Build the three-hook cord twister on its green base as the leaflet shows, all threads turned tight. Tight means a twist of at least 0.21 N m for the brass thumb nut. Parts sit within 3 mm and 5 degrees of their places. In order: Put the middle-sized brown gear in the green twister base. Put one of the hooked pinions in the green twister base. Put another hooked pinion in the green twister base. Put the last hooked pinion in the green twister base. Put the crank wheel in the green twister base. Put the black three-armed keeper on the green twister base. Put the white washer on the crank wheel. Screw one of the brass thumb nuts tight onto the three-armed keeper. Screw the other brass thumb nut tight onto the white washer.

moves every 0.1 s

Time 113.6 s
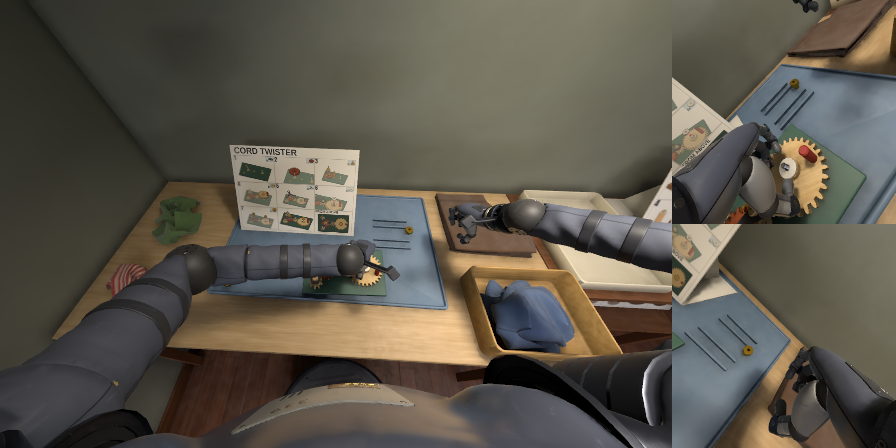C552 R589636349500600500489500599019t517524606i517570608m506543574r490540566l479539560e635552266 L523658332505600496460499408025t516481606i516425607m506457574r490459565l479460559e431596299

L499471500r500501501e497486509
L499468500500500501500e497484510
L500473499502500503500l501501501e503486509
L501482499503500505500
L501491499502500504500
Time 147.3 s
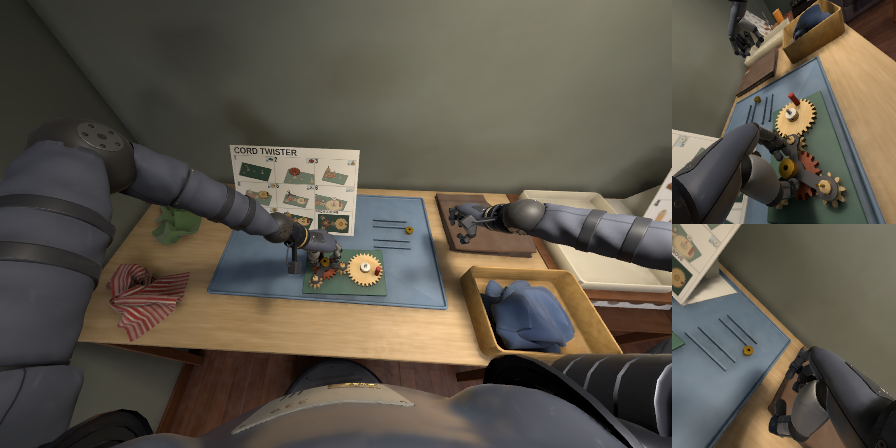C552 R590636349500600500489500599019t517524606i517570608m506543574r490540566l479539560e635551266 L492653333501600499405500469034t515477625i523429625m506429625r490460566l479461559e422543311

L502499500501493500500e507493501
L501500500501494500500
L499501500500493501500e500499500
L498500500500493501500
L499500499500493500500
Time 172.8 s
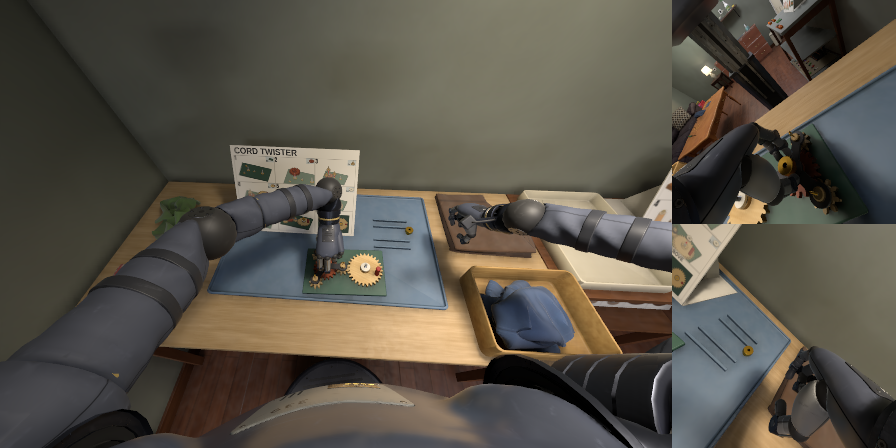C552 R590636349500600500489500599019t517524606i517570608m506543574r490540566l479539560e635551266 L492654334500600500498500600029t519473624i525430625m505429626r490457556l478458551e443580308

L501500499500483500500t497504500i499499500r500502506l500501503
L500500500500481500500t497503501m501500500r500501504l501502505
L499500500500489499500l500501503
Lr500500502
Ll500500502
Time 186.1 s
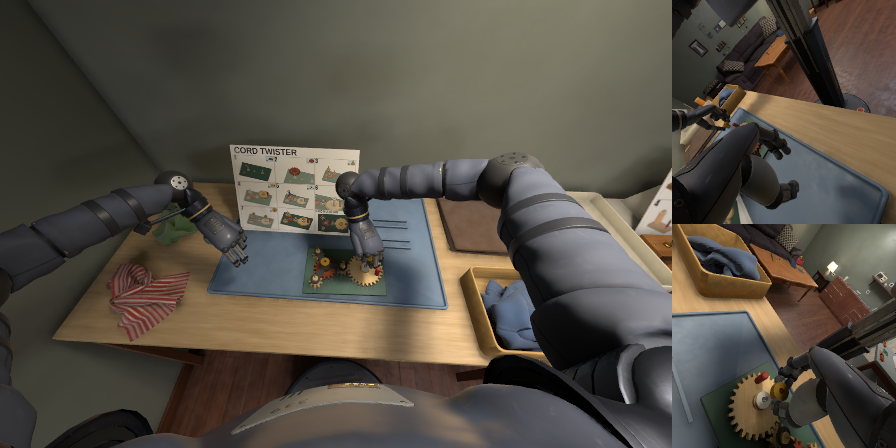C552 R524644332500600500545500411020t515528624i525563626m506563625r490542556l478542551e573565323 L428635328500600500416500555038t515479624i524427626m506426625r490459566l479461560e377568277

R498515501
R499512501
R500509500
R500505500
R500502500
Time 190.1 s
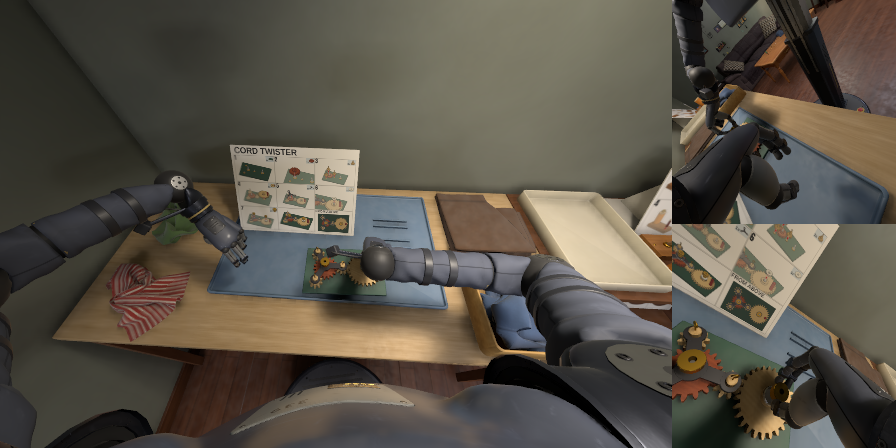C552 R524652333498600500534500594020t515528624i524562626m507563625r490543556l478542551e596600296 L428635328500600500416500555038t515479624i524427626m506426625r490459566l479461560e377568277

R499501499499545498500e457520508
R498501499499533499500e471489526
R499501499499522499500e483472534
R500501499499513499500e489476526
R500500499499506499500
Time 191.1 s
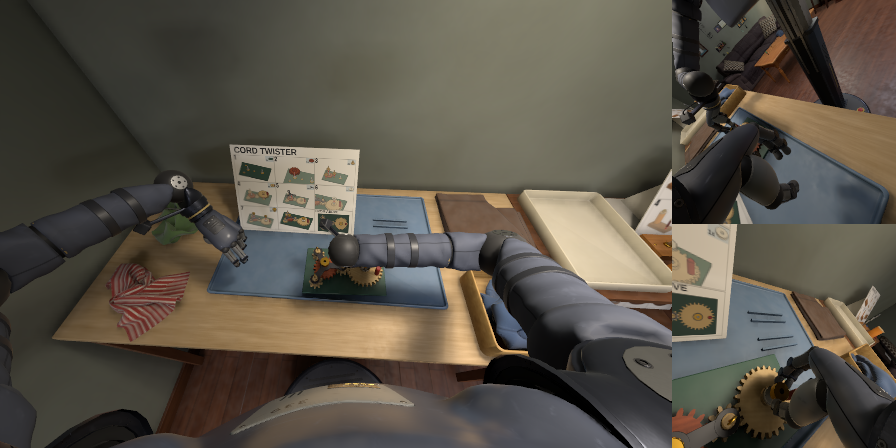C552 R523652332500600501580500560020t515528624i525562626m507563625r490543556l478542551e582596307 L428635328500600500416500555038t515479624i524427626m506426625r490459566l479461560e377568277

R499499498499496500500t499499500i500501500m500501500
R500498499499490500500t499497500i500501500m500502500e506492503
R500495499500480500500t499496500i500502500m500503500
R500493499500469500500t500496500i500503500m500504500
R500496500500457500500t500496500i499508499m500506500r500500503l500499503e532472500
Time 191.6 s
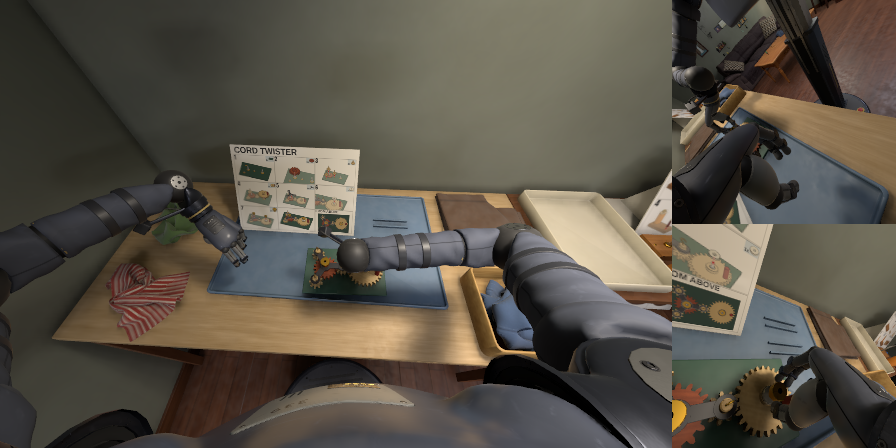C552 R523650332500600500559500581028t514525624i525567626m506568625r490543556l478542551e588591308 L429635328500600500416500555038t515479624i524427626m506426625r490459566l479461560e377568277

R501499501500448500500r500500504e540467495
R501500500500444500500t501499500i499504499m500502500r500499503l501498506
R501500500500443501500i499500500r500498506e542464486
R501499500499442501500l500500503
R500499500499443501500i500499500r500500503l500500502
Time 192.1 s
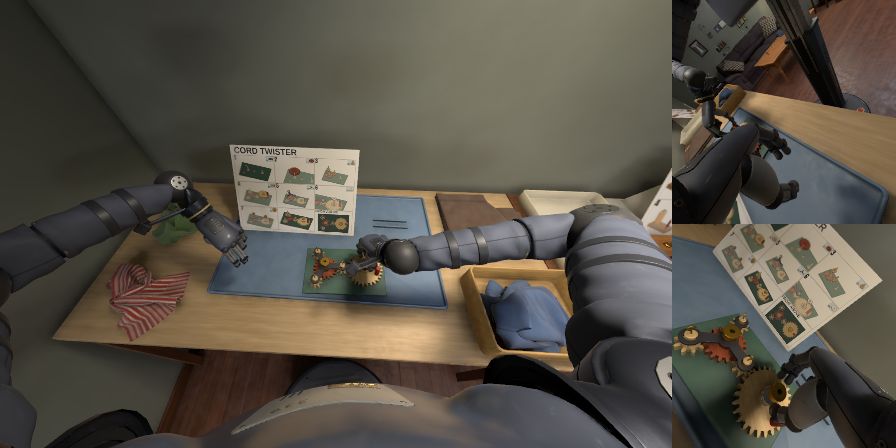C552 R523650332501600500459501591035t515522624i523572626m506571625r490541563l479539557e609572303 L428635328500600500416500555038t515479624i524427626m506426625r490459566l479461560e377568277

R500499501500450501500r500500502l500500502e511463501
R500499501500457501500
R499500501499462501500
R500499502499472501500r500499501
R500499502500480501500e470462522
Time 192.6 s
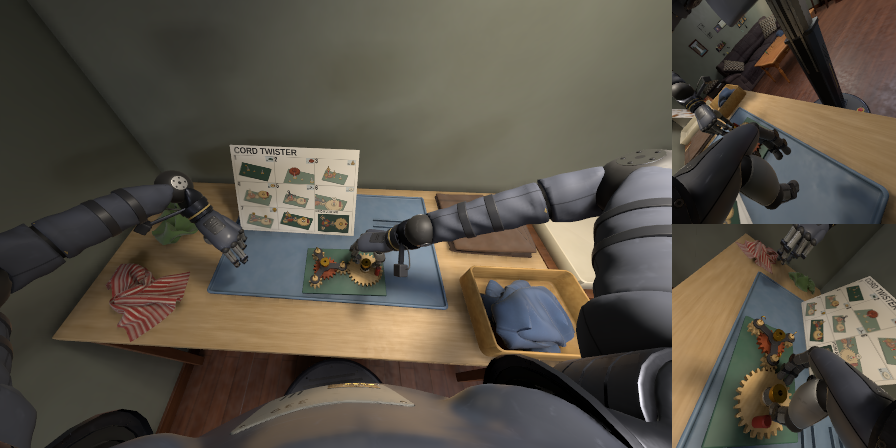C552 R523650332500600500406500535034t515522624i524571625m506571625r490541566l478539559e605550310 L428635328500600500416500555038t515479624i524427626m506426625r490459566l479461560e377568277

R500500502500485500500e471470518
R501499502500491500500e479482511
hold
R500500500
hold
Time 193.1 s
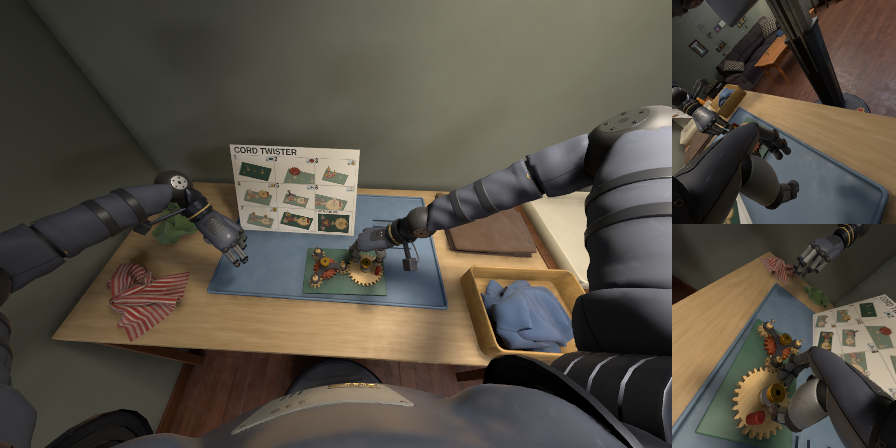C552 R523650332500600500402500521034t515522624i524571625m506571625r490540566l478539559e597541315 L429635328500600500416500555038t515479624i524427626m506426625r490459566l479461560e377568277

hold
hold
hold
Re512511494
Re520522489
Re522524487
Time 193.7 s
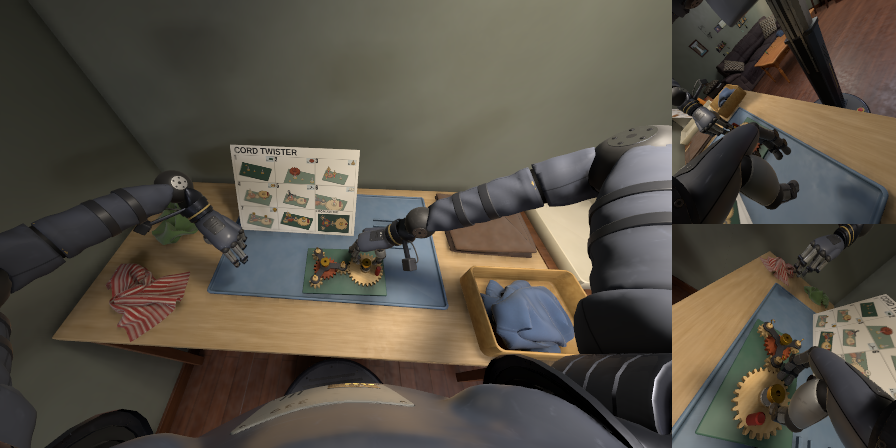C552 R523650332500600500402500521034t515522624i524571625m506571625r490540566l478539559e601546313 L428635328500600500416500555038t515479624i524427626m506426625r490459566l479461560e377568277

Re519525486 Le500500500
Re517525486
Re515524486
Re513524486
Re511525486
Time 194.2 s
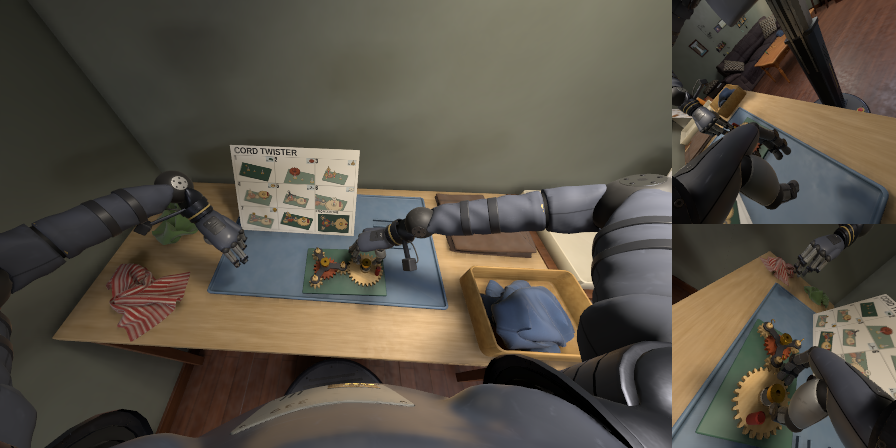C552 R523650332500600500402500521034t515522624i524571625m506571625r490540566l478539559e610560305 L428636328500600500416500555038t515479624i524427626m506426625r490459566l479461560e377568277

Re509525486
Re508523486
Re507522486
Re504523487
Re503522487
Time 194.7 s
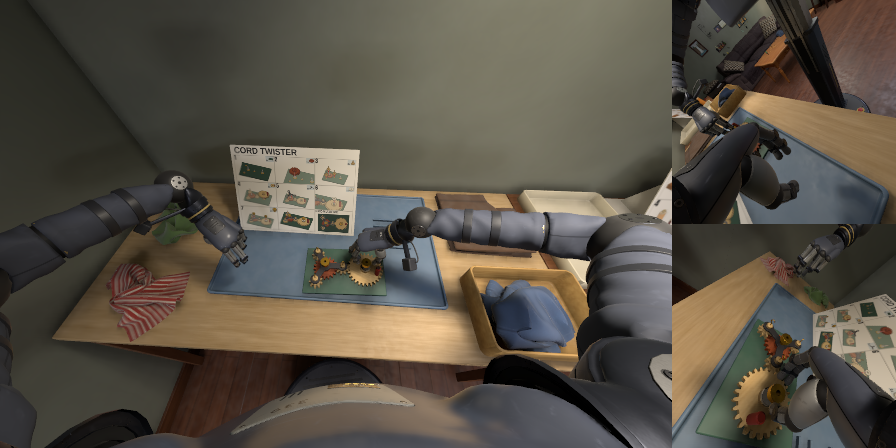C552 R523650332500600500402500521034t515522624i524571625m506571625r490540566l478539559e614573298 L428635328500600500416500555038t515479624i524427626m506426625r490459566l479461560e377568277

Re502516490
hold
hold
R500500501501499500500
hold
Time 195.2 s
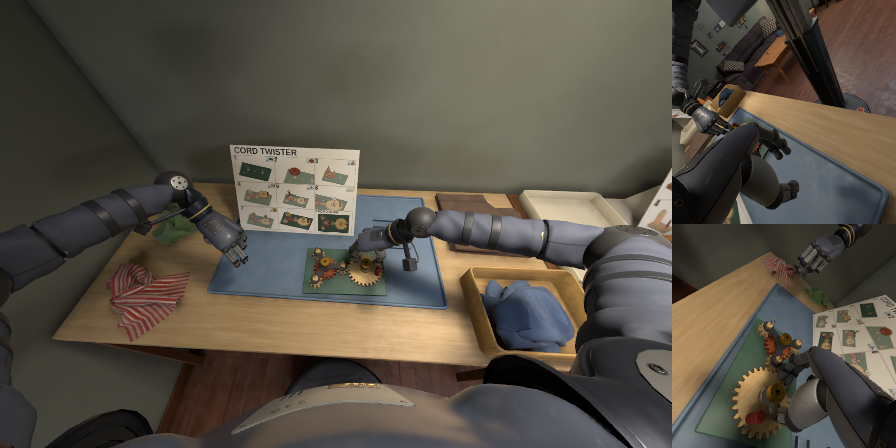C552 R523650333500600501402500520034t515522624i524571625m506571625r490540566l478539559e614577295 L428636328500600500416500555038t515479624i524427626m506426625r490459566l479461560e377568277

R501500500500496500500
R501500500500490500500
R500500500500480500500
R499500500500470499500
R499500501500459500500
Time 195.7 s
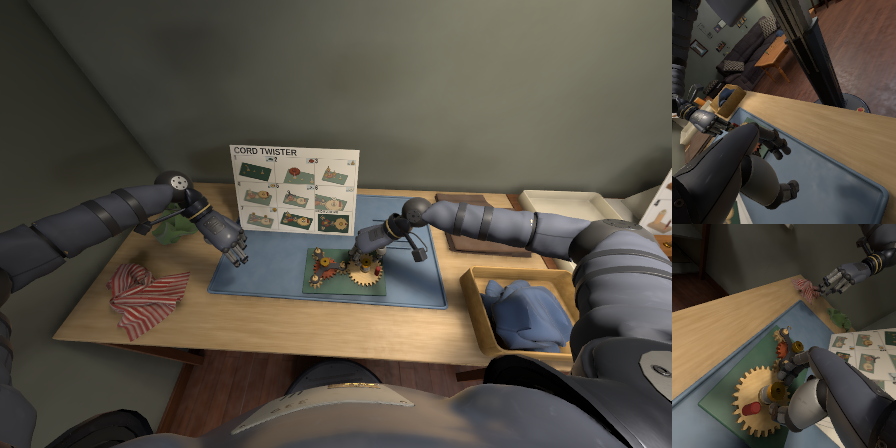C552 R524650333501600501401501483034t515522624i524571625m506571625r490540566l478539559e611577299 L428635328500600500416500555038t515479624i524427626m506426625r490459566l479461560e377568277

R499500500500451500500
R498499500500447500500
R499499500500446500500e459501529
R499499500500445500500
R500500500500445499500
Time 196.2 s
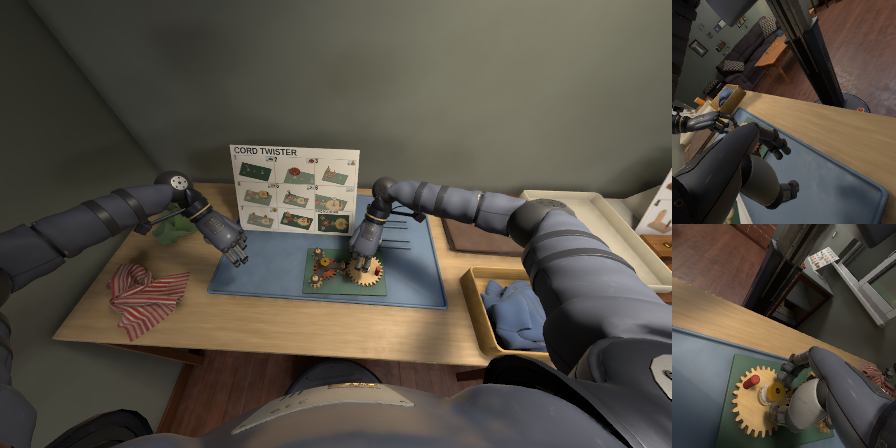C552 R523650333498600501463500407034t515522624i524571625m506571625r490540566l478539559e592579312 L428635328500600500416500555038t515479624i524427626m506426625r490459566l479461560e377568277

R500502500500445499500e456496521
R500504500500446499500
R500505500501455499500
R500505500501467499500
R501503500500482499500
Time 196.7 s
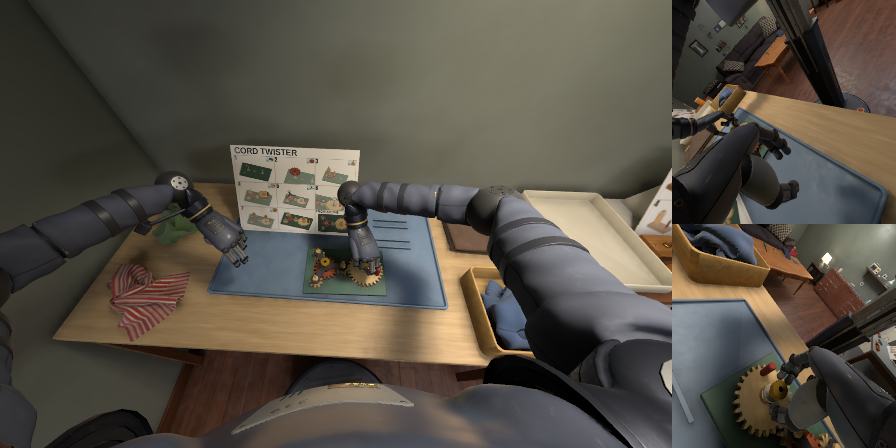C552 R523652332499600499542500409034t515522624i524571625m506571625r490540566l478539559e575578319 L429636328500600500416500555038t515479624i524427626m506426625r490459566l479461560e377568277

hold
hold
hold
Rt500503500i500497500m500497500
Rt500511500i500489500m500489500
R500501499501501500500t500504499i500498499m500498499
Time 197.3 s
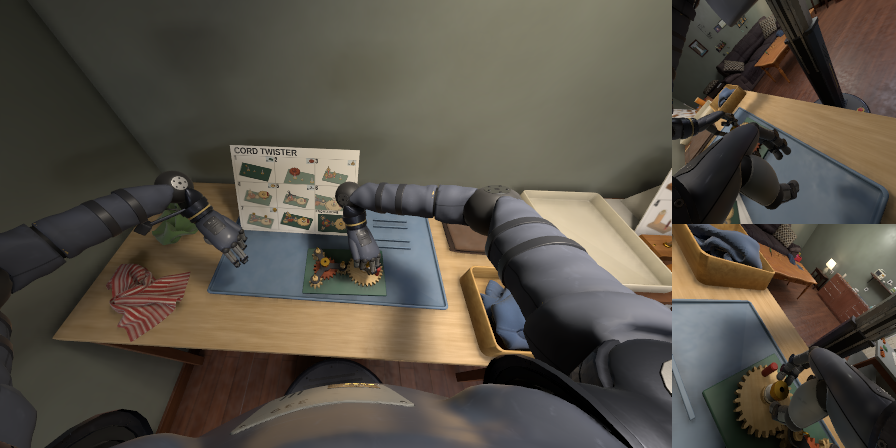C552 R523652332499600499543500410027t515526624i524568626m506568626r490540566l478539559e573578320 L429636328500600500416500555038t515479624i524427626m506426625r490459566l479461560e377568277

Rt500501500i500498500m500498500
R500500500500502500500t500503499i499496499m500497499
R500500500499503500500t501512497i499491499m500492498r500500498l501500498
R500500501500505500500t502520494i499488497m499489496r500500497
R500500501500509500500t502520494m499489496r500500497l501500497e504498500
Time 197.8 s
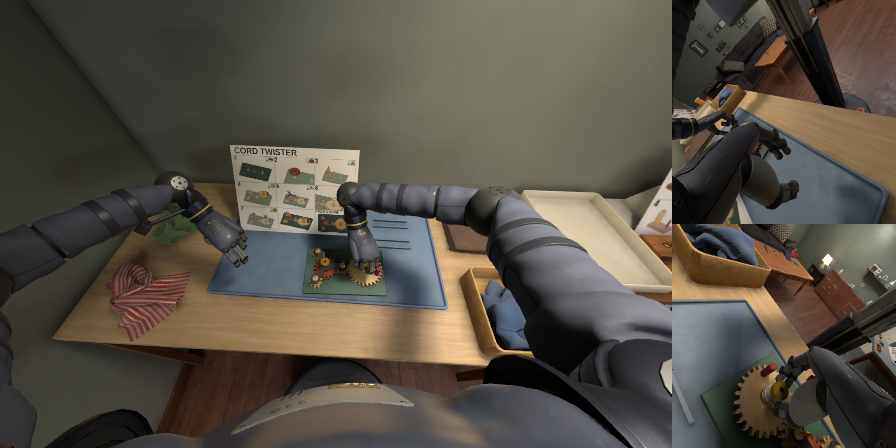C552 R523653332499600500538500408021t515529624i524565626m506565625r490540564l479539558e574579319 L428636328500600500416500555038t515479624i524427626m506426625r490459566l479461560e377568277

R500500500500519500500i498488496r500500497
R500500500500529500500r500500497l500500498
R500500500500542500500r500500497l500500498
R500500501500552500500t502513497i498492498m500494498r500500497l500500498e537504484
R500500501500556500500r500500497l500501498
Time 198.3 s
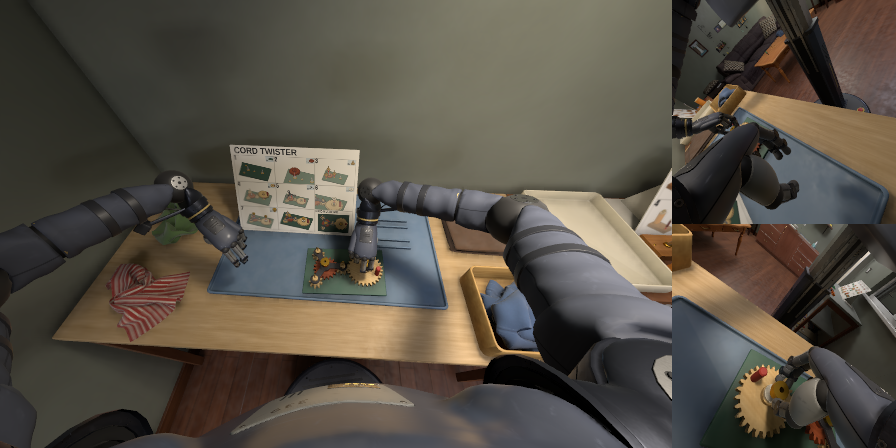C552 R523652332500600500474500403020t515529624i524565625m506563625r490540560l479540555e586580315 L428635328500600500416500555038t515479624i524427626m506426625r490459566l479461560e377568277

R500500501501557500500t502515496i498491498l500501498
R500500500501557501500t502518495i498490497m500492497r500501498l500501498e546498472
R500500500500556501500t502520493i498488496l500501498
R500500500500550501500t502513496i498492497m500495498r500501499
R500500501500543501500r499501499l500501499
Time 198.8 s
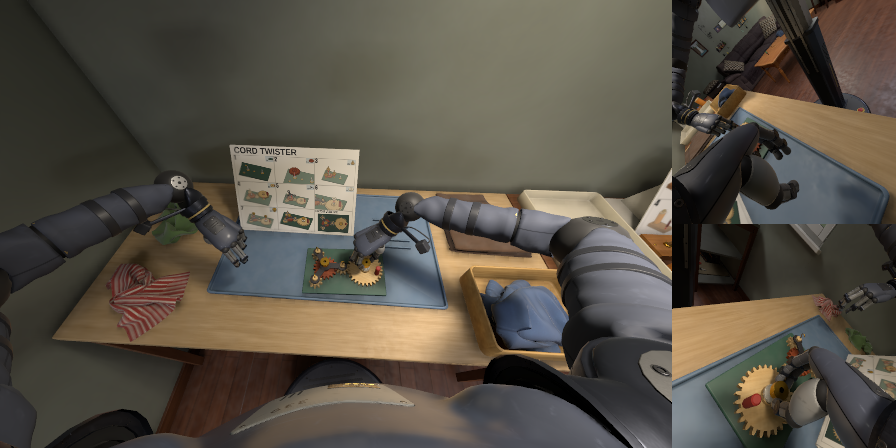C552 R523652333500600500403501474020t515529624i524565625m506564625r491541557l478541552e608579301 L428635328500600500416500555038t515479624i524427626m506426625r490459566l479461560e377568277

R500500500500540500500e519503479
R499500500500540500500i499492498r499501499e515516474
R499500500500539501500e509528469
R499500500500540500500t502517495i499491498m500494498r500502499e502537466
R499500500500543499500t503519494i498491497m500493497
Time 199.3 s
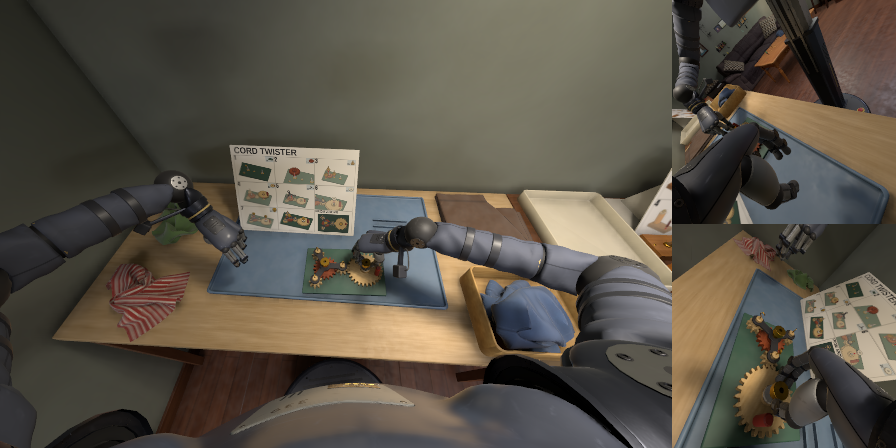C552 R523653332500600500412500548020t514529624i524564625m506563625r490542556l478542551e614590286 L428635328500600500416500555038t515479624i524427626m506426625r490459566l479461560e377568277

R499500500501546500500t503521493i498490497m500492497e489536475
R499501500501550500500
R500501501500555499500t504521493
R500500501500549499500
R499500501500538499500
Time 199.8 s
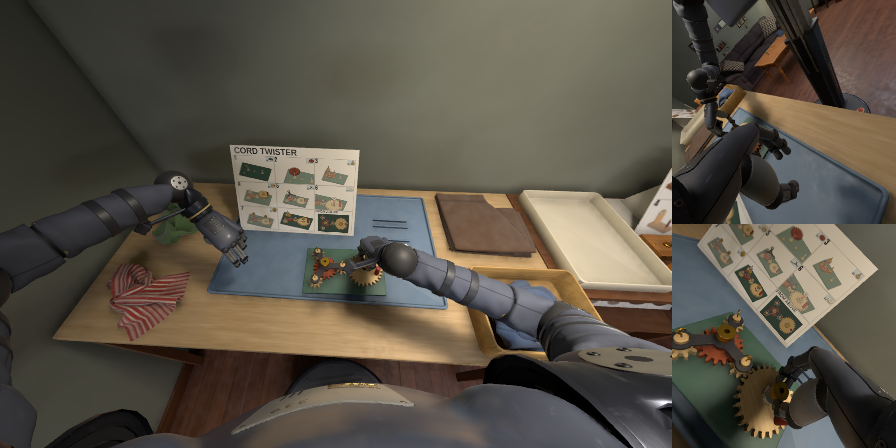C552 R524653332500600500485500599020t514529624i524564625m506563625r490543556l478542551e602611275 L428635328500600500416500555038t515479624i524427626m506426625r490459566l479461560e377568277

R499500501500526499500
R500500501500516499500
R500500501500508499500
hold
Rt506521493
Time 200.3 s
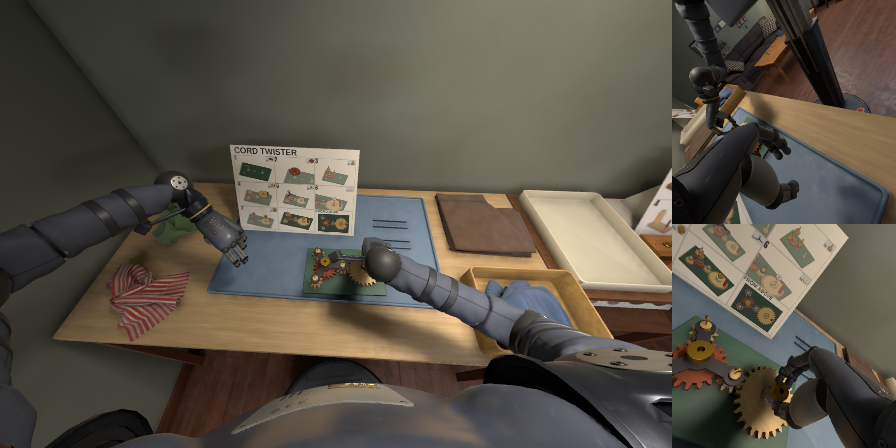C552 R524653332500600501513499599020t514529624i524563625m506563625r490543556l478542551e594617274 L428635328500600500416500555038t515479624i524427626m506426625r490459566l479461560e377568277

hold
Rt505519494i498492497m500493497
R500500500t501509498i499496499m500497499
R500500499499499499500t499500500i500501500m500501500
R500499499499496499500t499498500i500501500m500502500e504496504
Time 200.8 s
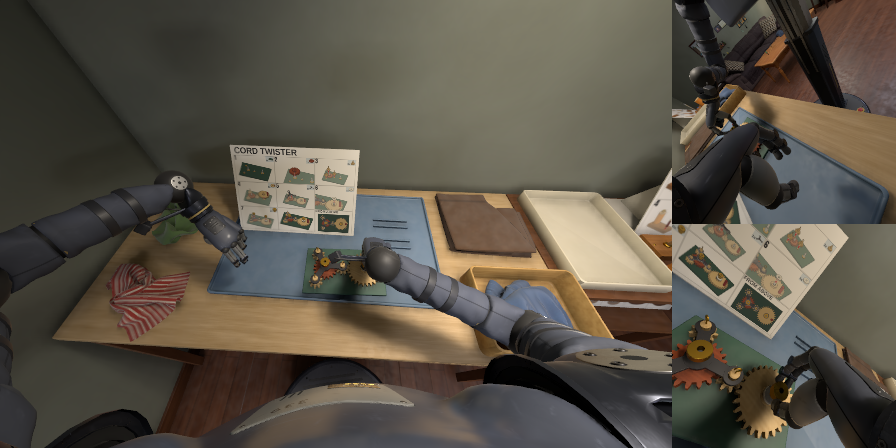C552 R524653332500600500512500599022t514528624i524565625m506564625r490543556l478542551e594617274 L428635328500600500416500555038t515479624i524427626m506426625r490459566l479461560e377568277

R500499499500493499500t499497500i500502500m500503500
R500497500500484500500t500496500i500503500m500504500
R500494500499473500500t500495500i500505500m500506500r500499502l500499501
R500495500499461500500t501497500r500498506l501498505
R500498500500453500500r500499504l500499503e537461511
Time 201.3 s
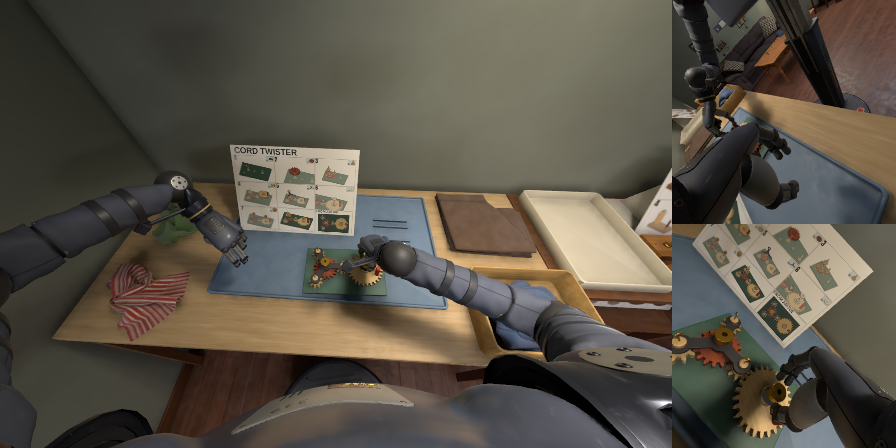C552 R524651332501600500471500596033t514522624i524570625m506571625r490542558l478541553e605608276 L429635328500600500416500555038t515479624i524427626m506426625r490459566l479461560e377568277

R501500500500451501500r500497504l501499506
R501500500499452501500r500498504
R500500500499455501500l501499504e512465522
R499499501500459501500e506463528
R500499502500461501500r500500502e499466530
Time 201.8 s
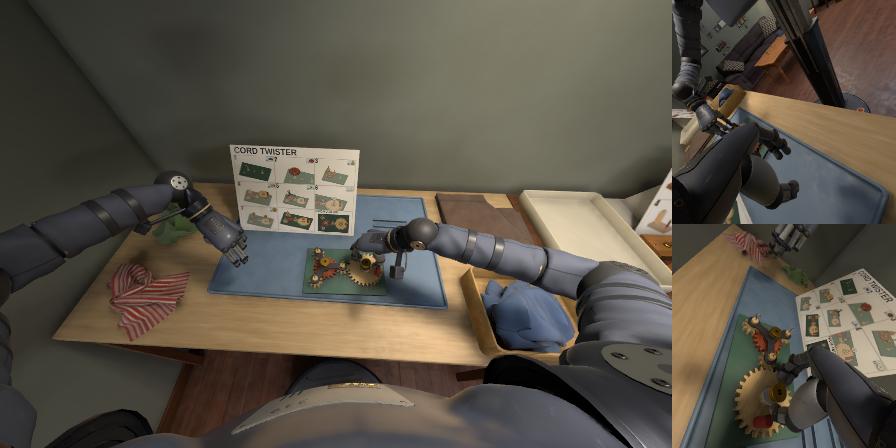C552 R523650332501600501408500539034t515522624i524571625m506571625r490539564l479539559e615587288 L428635328500600500416500555038t515479624i524427626m506426625r490459566l479461560e377568277

R501500502499461500500
R500500501499461500500r500501501
R499500500499459501500r500501501
R499499500500454501500
R499499500500450500500
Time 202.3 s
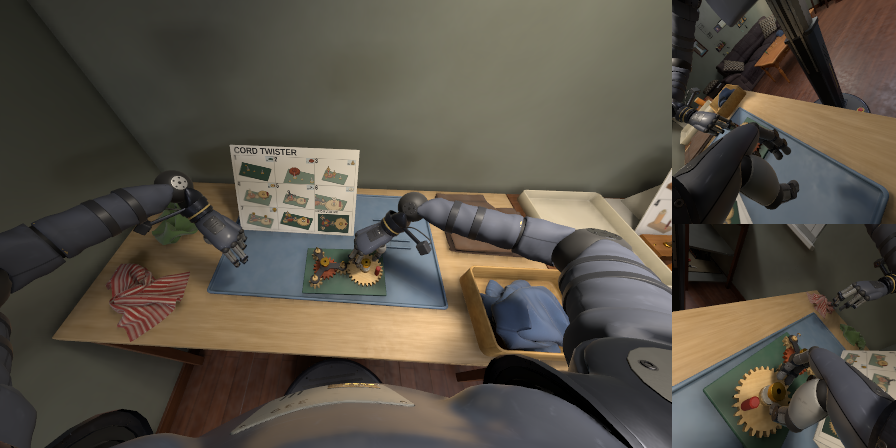C552 R523650333500600501407500463034t515522624i524571625m506571625r490540566l479539559e606583300 L428635328500600500416500555038t515479624i524427626m506426625r490459566l479461560e377568277

R499500500500448500500e462500530
R499500500500447500500
R500500500500447499500
R500501500500448498500e458492525
R500502500500448499500
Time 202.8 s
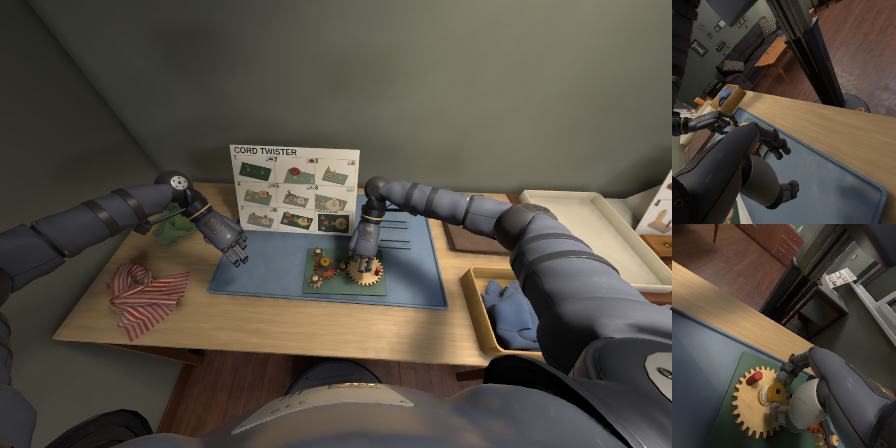C552 R523650332498600500481500402034t515522624i524571625m506571625r490540566l479539559e586582314 L428635328500600500416500555038t515479624i524427626m506426625r490459566l479461560e377568277

R500504501500450499500e464492516
R500505500501459499500e473494511
R500504500501471499500e483496506
R501503500500485499500
hold
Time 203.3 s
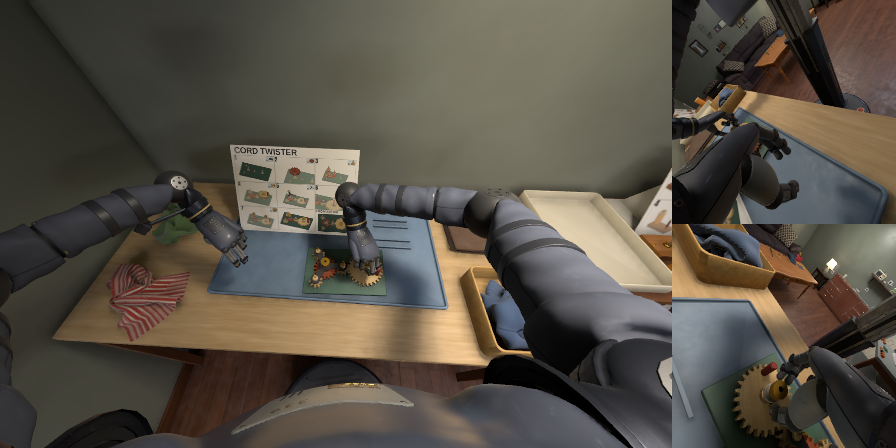C552 R523653332499600499544500410034t515522624i524571625m506571625r490540566l479539559e574580319 L429635328500600500416500555038t515479624i524427626m506426625r490459566l479461560e377568277

hold
hold
Rt500505500i500495500m500495500
Rt500509500i500492500m500492500
R500500500501501500500t501506499i499497499m500498499r500500499
Rt501511497i499495498m500496498r500500497l500500498
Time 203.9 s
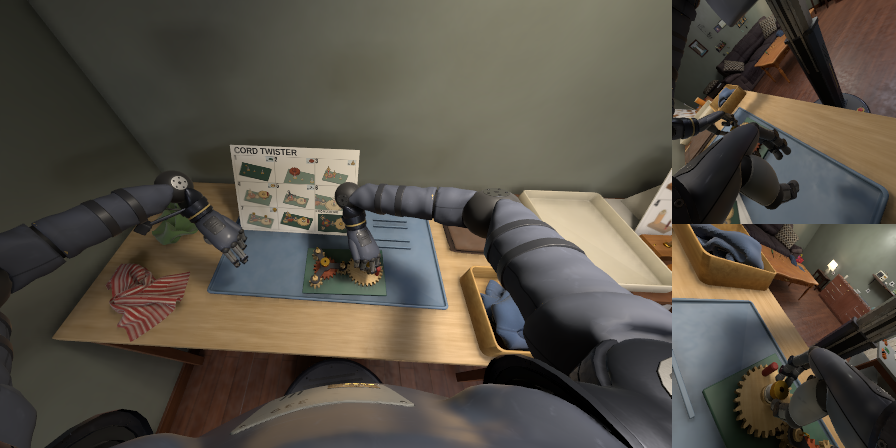C552 R523653332499600500544500410024t515528624i524567626m506566625r490540566l479539559e573580319 L428635328500600500416500555038t515479624i524427626m506426625r490459566l479461560e377568277

R500500500500502500500t502517494i498491497m499493496
R500500500499503500500t501514496i499492498m499493498r500500497l501500497
R500499500500505500500t501510498m500495499r500500497
R500499499500509500500l501501498
R500500499500519500500r500500497l500500498
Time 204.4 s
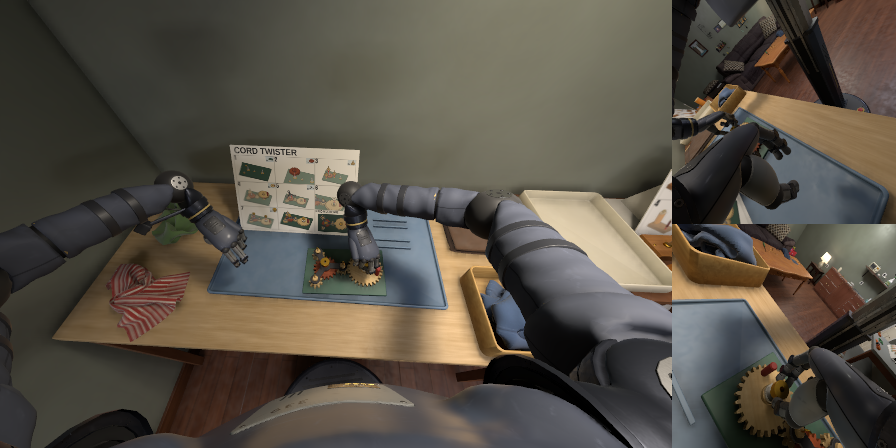C552 R523653332499600500536500407021t515530624i524566625m506565624r490540561l479539556e575580318 L428635328500600500416500555038t515479624i524427626m506426625r490459566l479461560e377568277

R500500500500529500500t501512497i499492499m500494499l500500498
R500500500500542500500r500501497l500500498e527504489
R500500500500552500500
R500500500500557500500i498492498m500494498r500501498l500501498
R500500500500558501500t502514496r500501498e546503474
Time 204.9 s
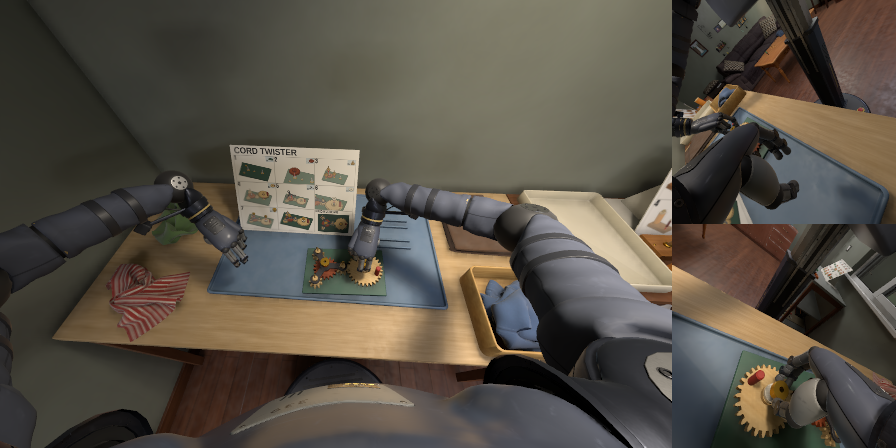C552 R523653333500600500455500411020t514530624i524565626m506565625r490541558l479540553e590584311 L428635328500600500416500555038t515479624i524427626m506426625r490459566l479461560e377568277

R500500499501557501500t502515495i498491497
R500500500501556500500t502517495m499493497r499501499l500501499
R500500500500551500500t503518494i498491497r499501499
R500500500500546501500t503519494i498490497m499492497l500501499e526493479
R500500500500543501500m500493497r500501499e521500478
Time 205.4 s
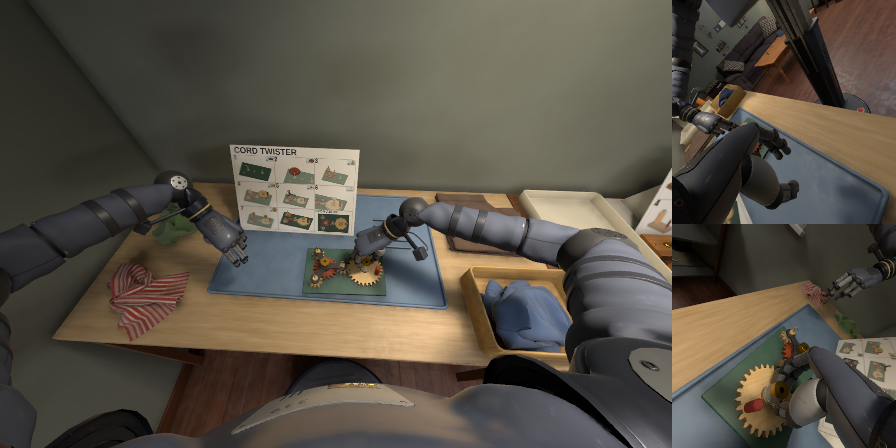C552 R524653332501600500400501491020t514530624i524565625m506564624r490542556l478542551e611582297 L428635328500600500416500555038t515479624i524427626m506426625r490459566l479461560e377568277

R499500500500541501500e514516472
R499500500500540501500e507529468
R499500499500541500500e499540464
R499500500500545499500e490544465
R499501500500549499500
